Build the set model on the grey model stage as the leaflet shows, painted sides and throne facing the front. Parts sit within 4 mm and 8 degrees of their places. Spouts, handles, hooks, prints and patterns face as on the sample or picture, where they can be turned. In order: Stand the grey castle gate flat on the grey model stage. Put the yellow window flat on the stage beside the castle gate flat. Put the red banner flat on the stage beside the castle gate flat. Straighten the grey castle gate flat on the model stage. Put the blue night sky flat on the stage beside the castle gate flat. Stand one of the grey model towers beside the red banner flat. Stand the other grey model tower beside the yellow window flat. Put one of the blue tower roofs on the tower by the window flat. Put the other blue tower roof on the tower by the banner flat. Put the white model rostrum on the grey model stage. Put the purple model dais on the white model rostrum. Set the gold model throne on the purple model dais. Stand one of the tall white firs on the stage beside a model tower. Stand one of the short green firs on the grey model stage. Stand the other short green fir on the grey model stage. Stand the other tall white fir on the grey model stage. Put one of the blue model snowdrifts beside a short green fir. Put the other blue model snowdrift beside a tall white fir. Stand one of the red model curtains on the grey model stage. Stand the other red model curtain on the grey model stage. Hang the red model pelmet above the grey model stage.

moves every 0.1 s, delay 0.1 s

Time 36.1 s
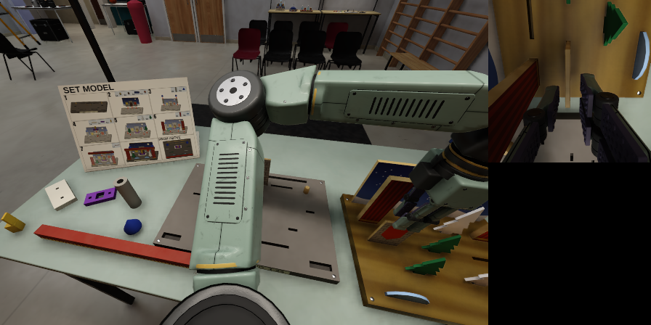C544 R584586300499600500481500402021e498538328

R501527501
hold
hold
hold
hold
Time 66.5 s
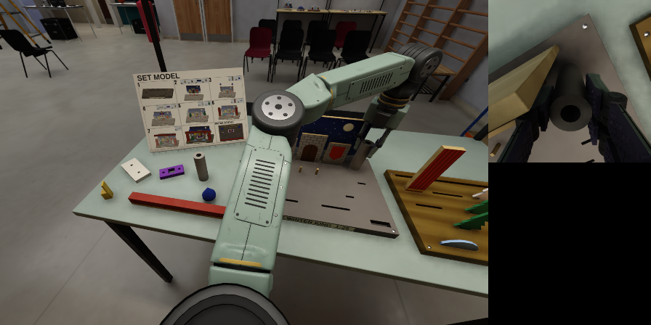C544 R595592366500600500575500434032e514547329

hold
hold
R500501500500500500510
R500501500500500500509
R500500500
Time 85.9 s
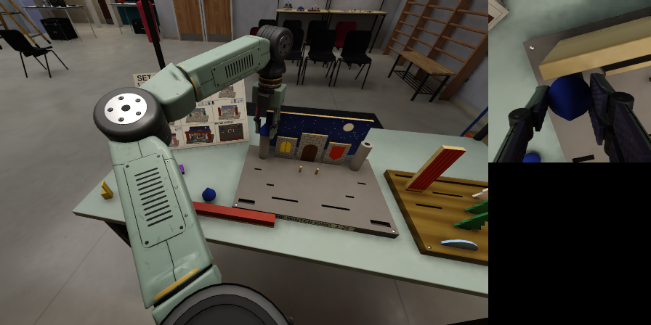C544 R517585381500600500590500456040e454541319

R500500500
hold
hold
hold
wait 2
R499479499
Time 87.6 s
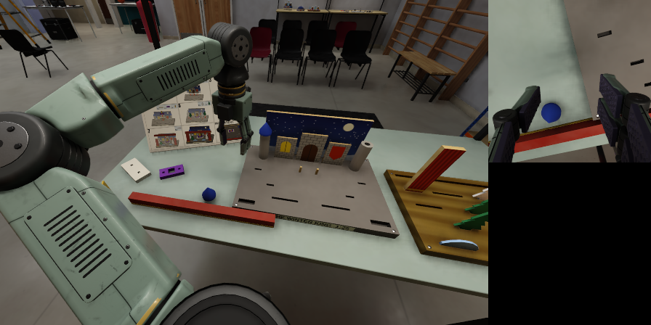C544 R490582356500600501590500456059e427541294

R462528465
R467531470
R476529478
R487520488
R495508495
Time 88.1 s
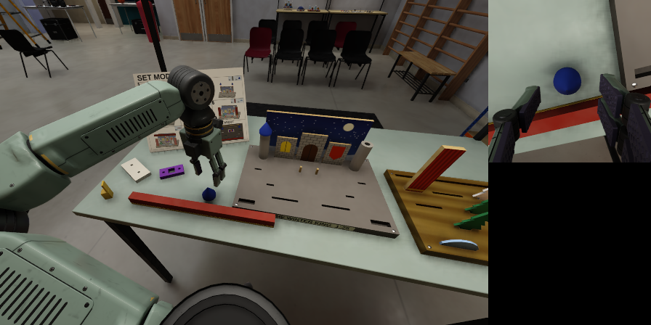C544 R472597340500600501590500456059e412551274

hold
hold
R500510500
R500521500
R500528500
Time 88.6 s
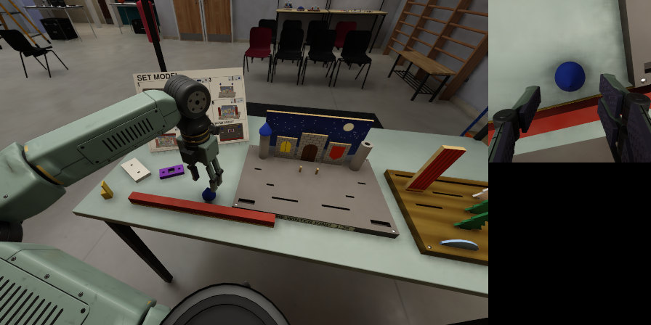C544 R471600339500600500590500456059e411553273

R500527500
R501526499
R501524500
R500515500
R500506500
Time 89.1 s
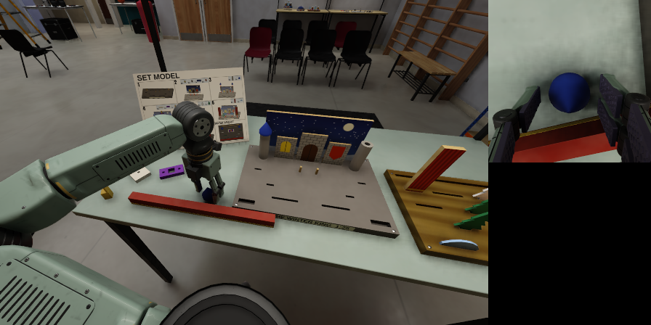C544 R471614339500600500590500456059e410559273

hold
hold
R500499500500500500460
R500499500500500500460
R500500500500500500460
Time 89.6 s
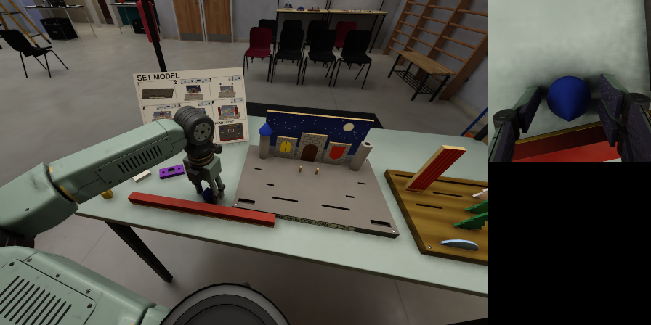C544 R471615339500600500590500456057e410560273

R500500500500500500460
R500500500500500500460
R500500500500500500490
R500500500500500500490
R500500500500500500490
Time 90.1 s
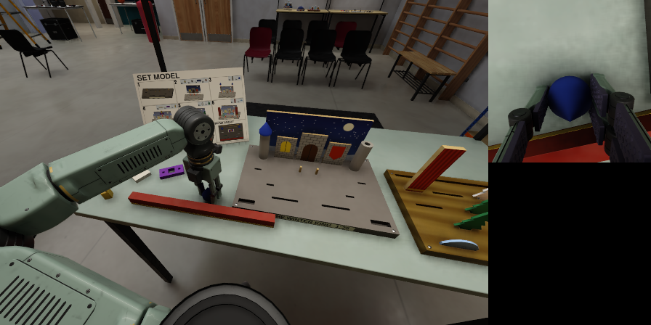C544 R471615339500600500590500456040e410560273

hold
hold
R510485503500501500500
R523470505500502500500
R538468508500503501500
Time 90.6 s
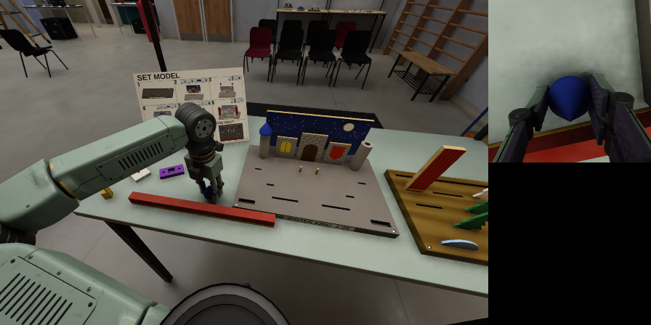C544 R474612340500600500589500455040e410559274

R548476510500503501500
R554482512500503500500
R555484512500503499500e531488545
R554486512500503499500
R555486512500503499500
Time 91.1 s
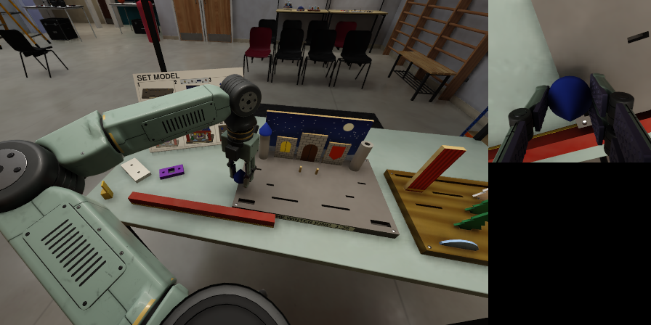C544 R499600345499600500587500450040e423549293

R555486512500503500500
R554486511500503500500
R554486511501503499500
R553486511501503499500
R555485512501503499500
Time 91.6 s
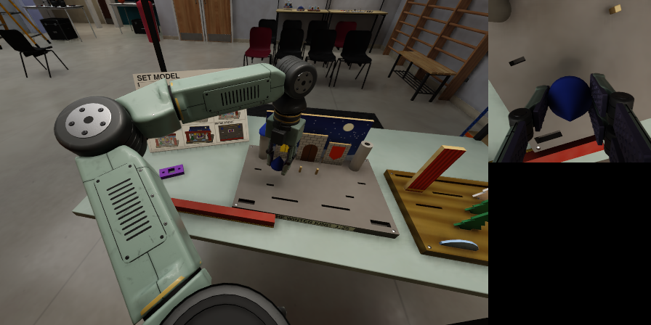C544 R527593351500600500584500446040e443542312

R554485512500503500500
R553485512500504500500
R554486512501504500500
R553486512501503499500
R554486512501503499500
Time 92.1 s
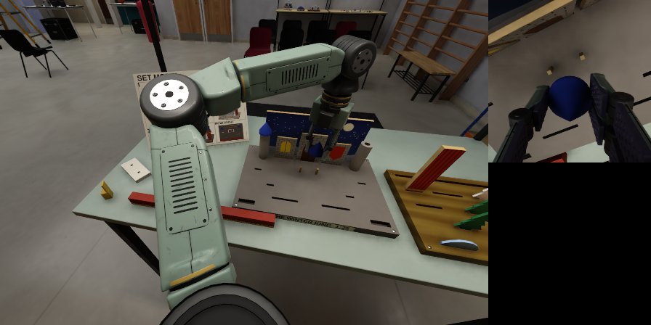C544 R556585357499600499580500441040e470538324

R554486512501503499500
R554486512501503500500
R553486512501503500500
R552490512501503500500
R544502510501503500500
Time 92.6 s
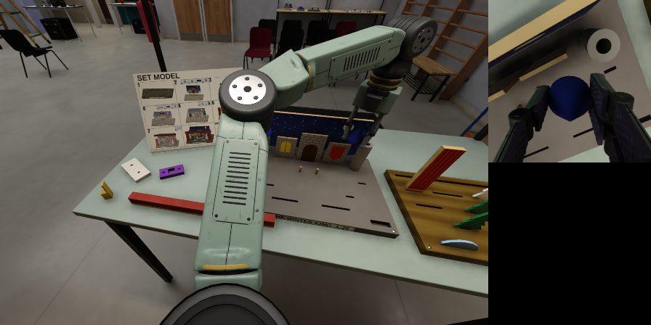C544 R584578363499600499577500436040e501537327

R531513508501503499500
R516513505
hold
hold
hold
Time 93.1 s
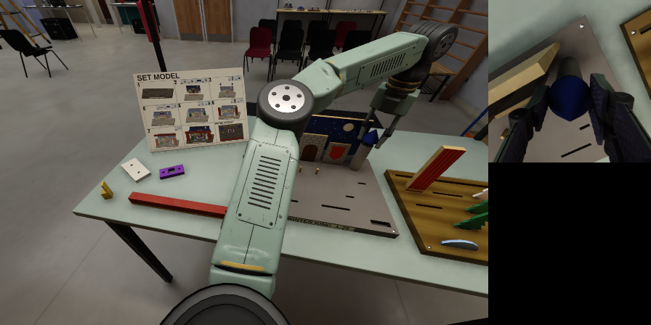C544 R595581365500600500575500434040e516541326

R500503501
R500505501
R500506500
R500505500
R500505500
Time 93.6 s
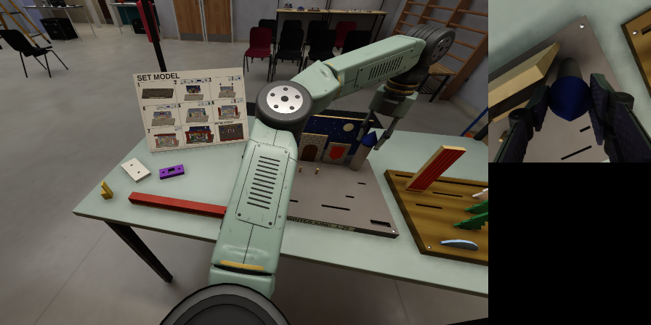C544 R595583365500600500575500434040e516541327

R499505500
R499503500
R500501500
hold
hold
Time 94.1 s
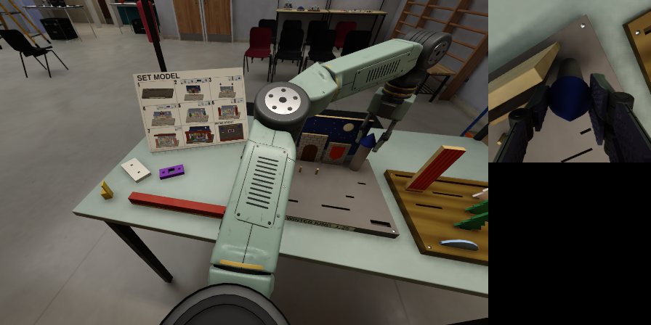C544 R595585365500600500575500434040e515542327

R500501500
R500502500
hold
hold
R500501500500500501510
R500501500500500501509
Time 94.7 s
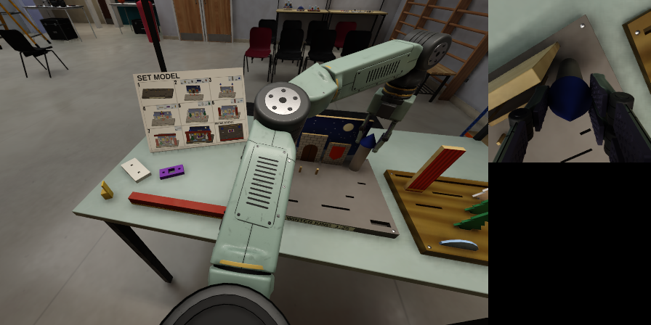C544 R595585365500600500575500434040e515542327

R500500500500500500500
hold
hold
hold
hold
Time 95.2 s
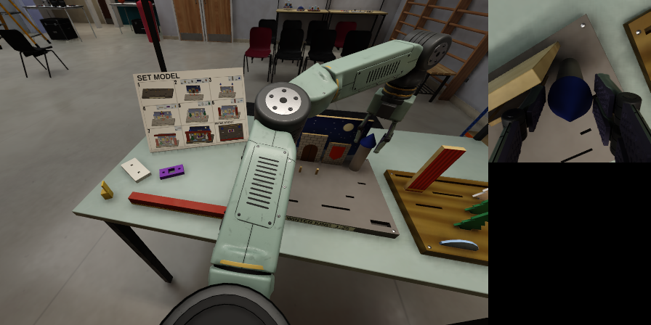C544 R595585365500600500575500434049e515542327

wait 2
R499479500
R495459500500502500500
R481453500500506500500
R464466500500510500521
R450480502500512500500
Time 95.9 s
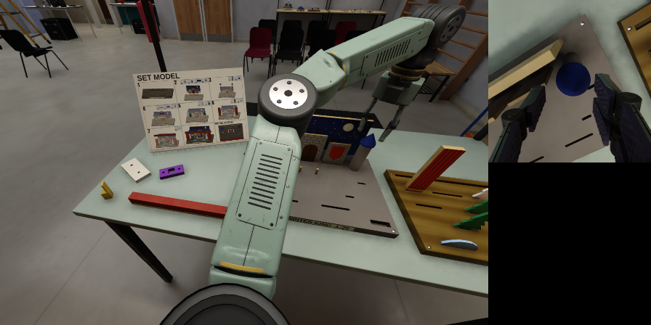C544 R592572365500600500573500431049e515537325

R444491501500513500500
R442498501500513501500
R442501501499513501500
R442503501499513500500
R441503501499513500500
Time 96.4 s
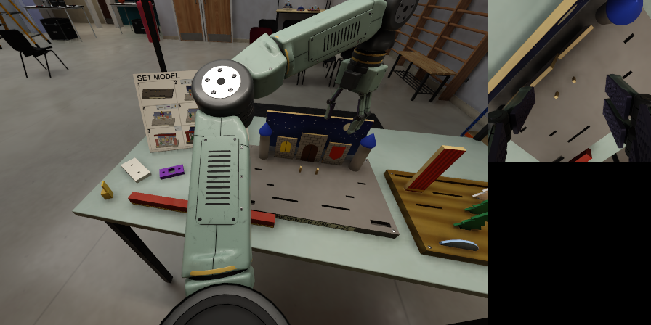C544 R564567366500600501556501417070e488533325

R442502500499513500500
R442503500499513501500
R441503501499513501500
R441503501500513501500
R442504501500513500500
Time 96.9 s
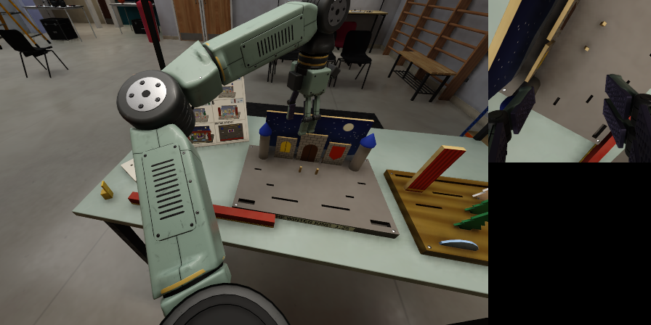C544 R534568366500600500535500406070e462536320

R442506501499513500500e460516485
R443509501499513501500
R443513501500513501500e464511478
R444515501500513501500e466504473
R443515501499513500500e468507474
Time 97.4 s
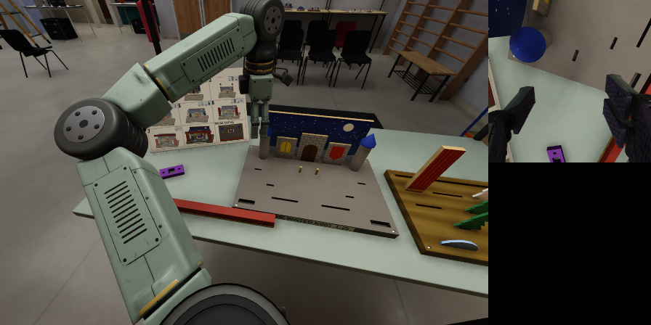C544 R505572367500600501512501401070e441543311

R444514501499513500500e471505473
R444515501500513500500e474503472
R445514500500513501500e476506473
R444515500500513501500e479510477
R445515501500513501500e482503475
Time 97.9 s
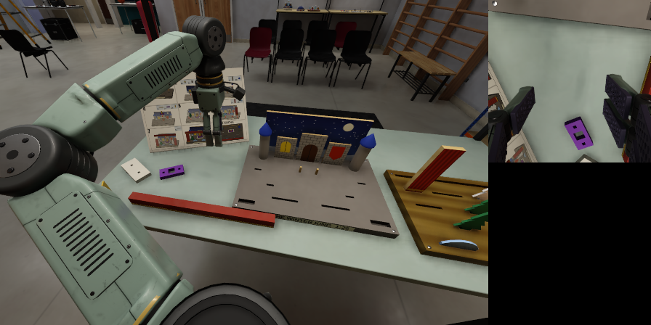C544 R475580367500600500488500401070e426546297

R443515501500513500500e484502475
R444513501500513500500
R445514501500513500500
R444515501500513501500e489506483
R444515500500513501500e492500483
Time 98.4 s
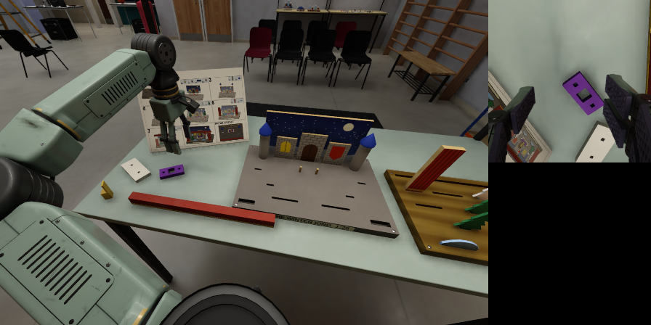C544 R446587368501600500466500406070e418550285

R445514500501513501500e493502487
R444514501500513500500
R445514501500513500500
R445515501500513501500
R452518501501511501500
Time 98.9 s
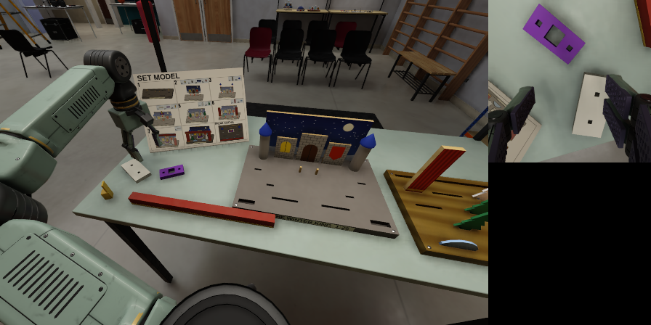C544 R417595368501600500445500417070e414553280

R462519501501509501500
R478513500500506501500
hold
hold
R501500501
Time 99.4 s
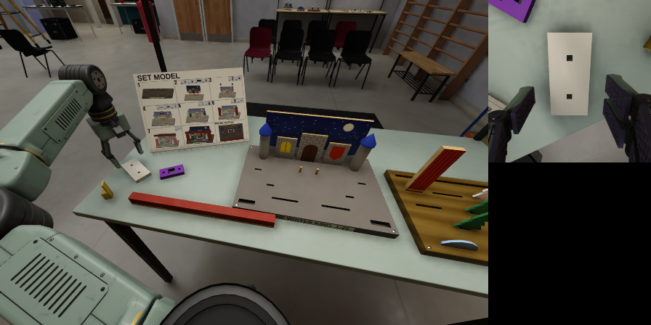C544 R401602368500600500434500425070e413558280

R500503501
R500514500
R501526499
R501534500
R501533500
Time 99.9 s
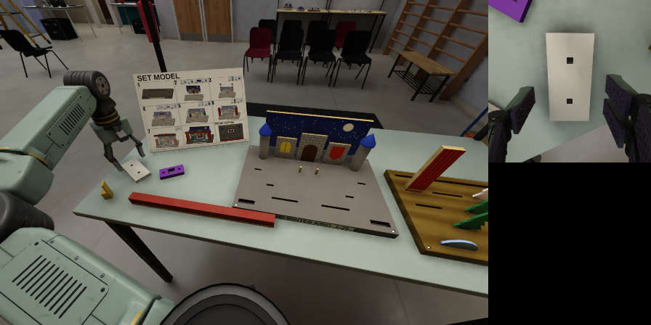C544 R401607368500600500434500425070e412560280

R500521500
hold
hold
hold
R500500500500500500460
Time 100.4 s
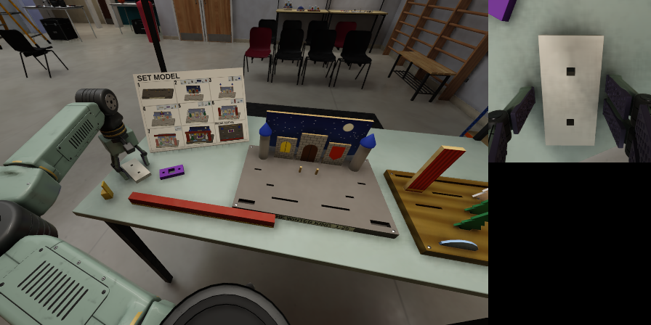C544 R401616368500600500434500425070e411565279

R500500500500500500460
R500500500500500500460
R500500500500500500460
R500500500500500500460
R500500500500500500490
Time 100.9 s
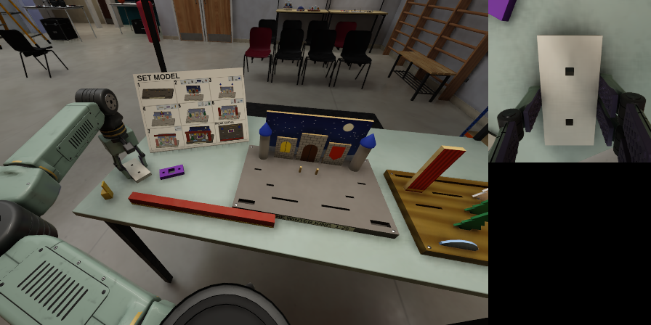C544 R401616368500600500434500425053e411565279

R500500500500500500490
R500500500500500500490
hold
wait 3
R512486499500498500500
R526474498500497500500
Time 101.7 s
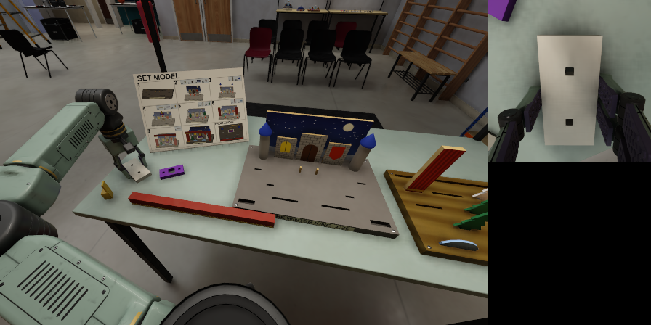C544 R401616368500600500434500425053e411565279

R542473497500496500500
R550485495500495500500
R555493494500494499500
R557494492500494499500
R556495492500495499500
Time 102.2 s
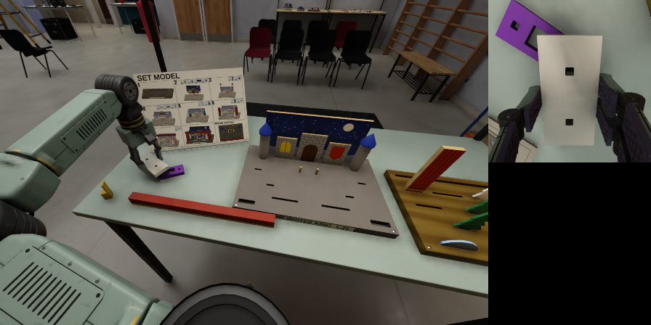C544 R422607366499600500440500420053e411559277

R558496492500495499500
R557496491499495499500
R558495491499495499500
R556495491500495499500
R557496491500494499500
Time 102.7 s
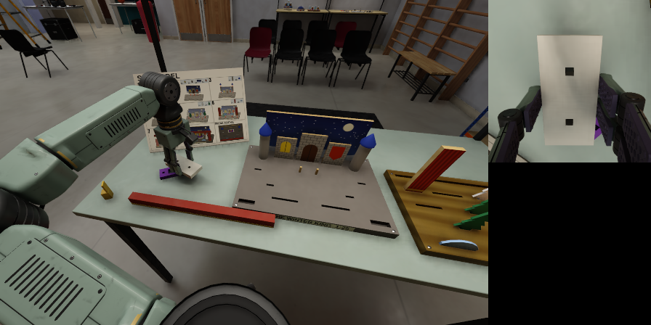C544 R451604362500600500448500415053e414555280

R555496491500494500500
R556495492500495500500
R556495493500495499500
R557495493500495499500
R557496494500495499500
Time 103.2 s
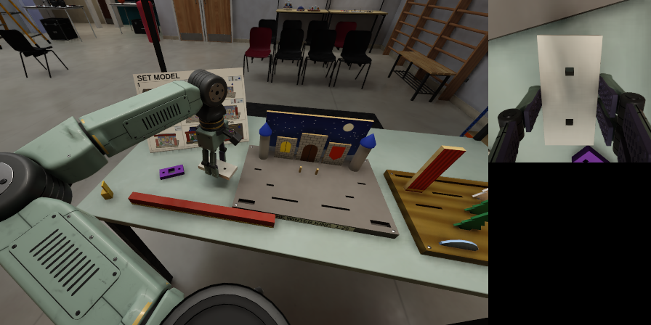C544 R480602357499600501457500410053e420550290

R557496495500495499500
R558495497500494500500
R557495498500494500500
R557495500500495499500e535499534
R556496502500495499500e536508535
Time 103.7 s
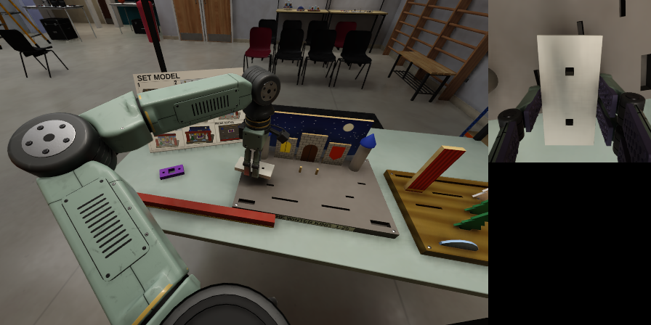C544 R510599355499600500466500406053e435544306

R556496504500495499500e541505533
R556496506500495500500
R556495508500495500500
R554497509501495499500
R544507509501495499500
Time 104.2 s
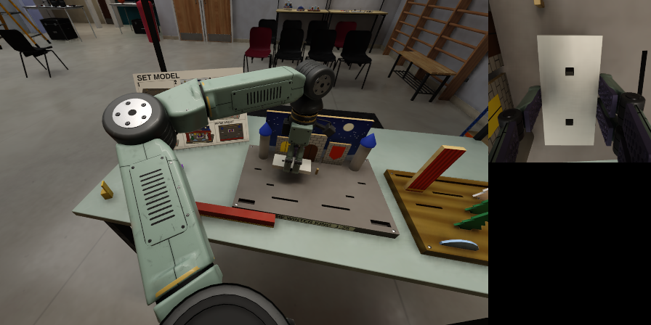C544 R539597357499600499475499403053e457544322

R530516508501496499500
R515515505500497500500
hold
R500500500
hold
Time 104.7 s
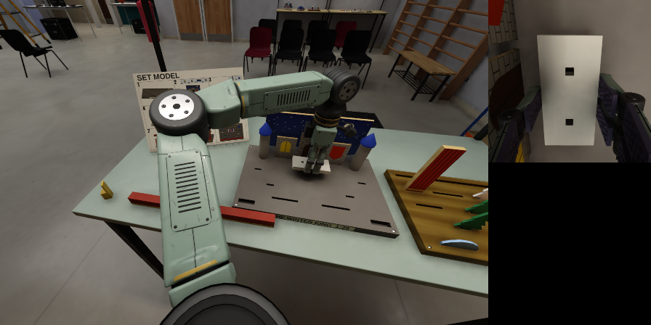C544 R553602360499600500481500402053e469545327

hold
R500502500
R500503499
R500504499
R500504500
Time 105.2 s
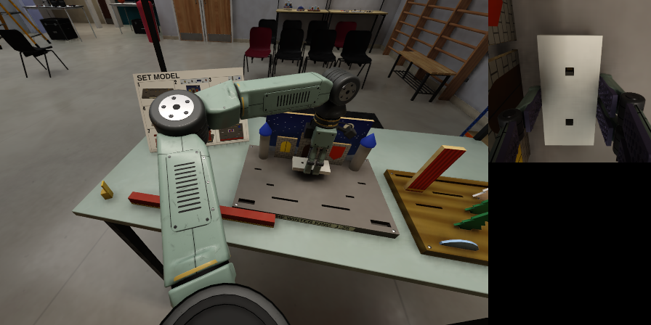C544 R553602360500600500481500402053e469546327

R499505501
R500505500
R500503500
R500501500
hold
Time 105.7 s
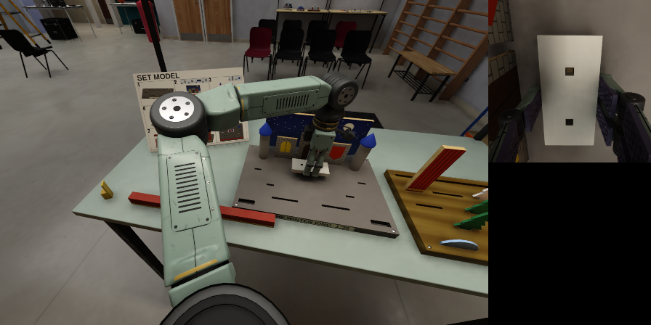C544 R553604360500600500481500402053e469547328

hold
R500505500
R500510500
R500512500
R500511500
R500507500
hold
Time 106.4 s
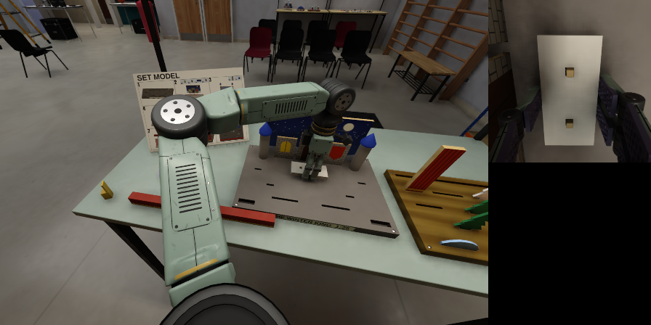C544 R553609360500600500481500402053e469549328

hold
R500500500500500500510
R500500500500500500509
hold
hold
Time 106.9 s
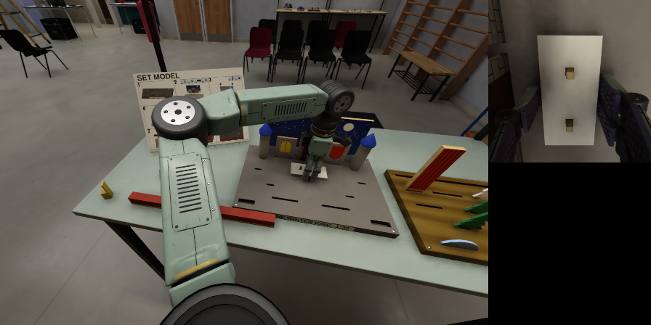C544 R553609360500600500481500402060e469549328

hold
hold
R499480500
R496463498500499500495
R480465493501497500500
R462483489500495500500
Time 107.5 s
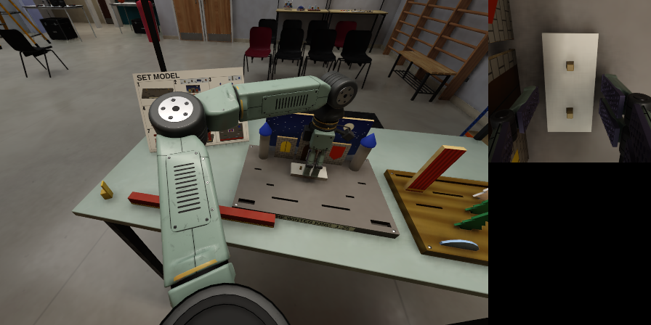C544 R553602359500600500481500402062e468546327

R449496488500493500500
R447501489500493500500
R445504492499493500500
R444504495499493500500
R445504498499493500500
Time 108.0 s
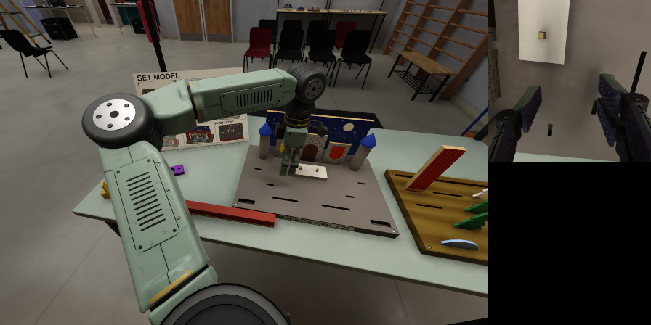C544 R529598354500600501492501400057e447543315

R445504501499493501500
R446504503499493501500
R446505505500493501500
R445504507500493500500
R447504509500493500500
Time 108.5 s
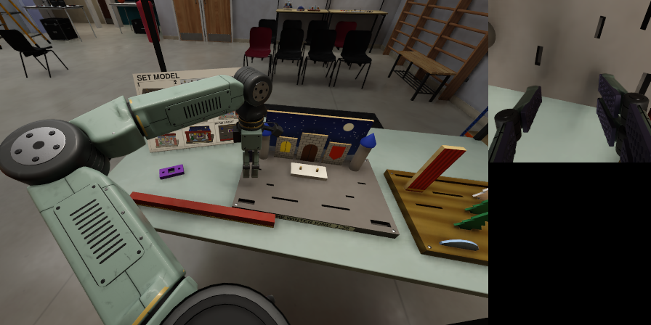C544 R500600355500600500505500400057e429546300

R447504510500493500500
R445504510500493501500
R446504510500493501500
R447504510500493501500
R448504510500493501500
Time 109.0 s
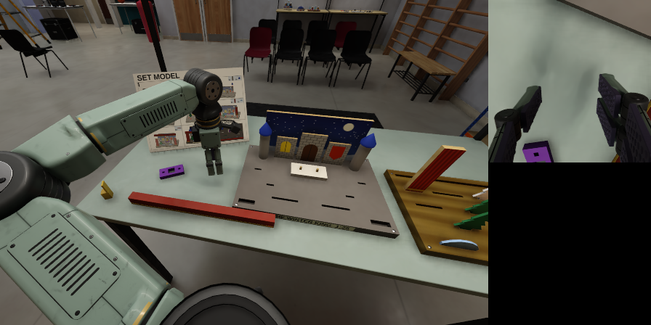C544 R472602360500600500517500401057e419550288

R446504509500493501500
R446504508500493500500
R447504507500494500500
R454508505500494501500
R463511503500495501500
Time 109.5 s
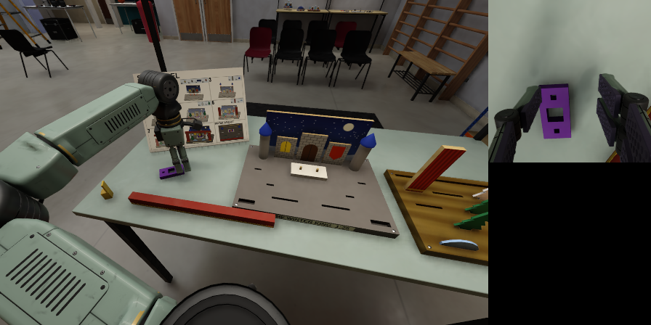C544 R445604364501600500529500404057e414554280

R478509502
hold
hold
hold
hold
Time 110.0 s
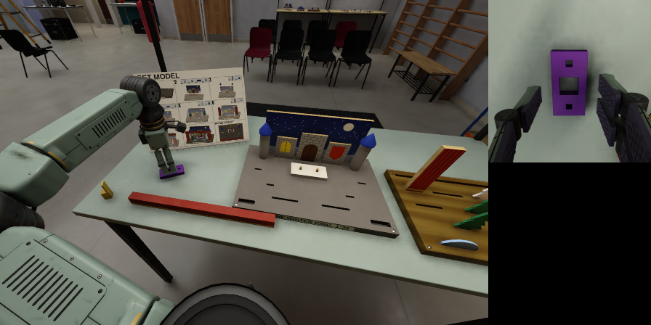C544 R435608365500600500533500406057e413556278

R500507501
R499515501
R499519500
R499518500
R500511500
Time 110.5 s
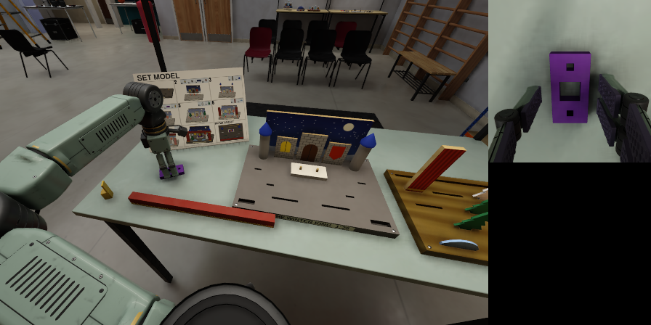C544 R434613365500600500533500406057e412558278

hold
hold
hold
R500500500501499500460
R500500500501499500460
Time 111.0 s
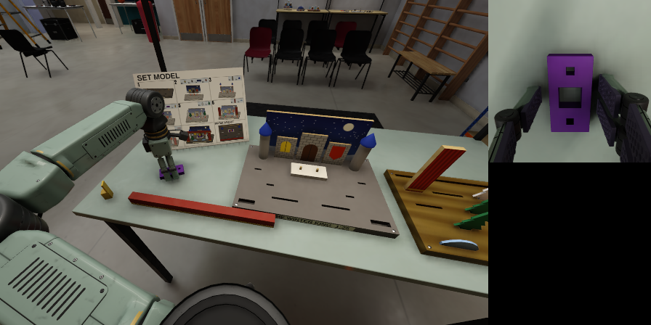C544 R434615366500600500533500406057e412559278

R500500500500500500460
R500500500500501500460
R500500500500500500460
R500500500500500500490
R500500500500500500490
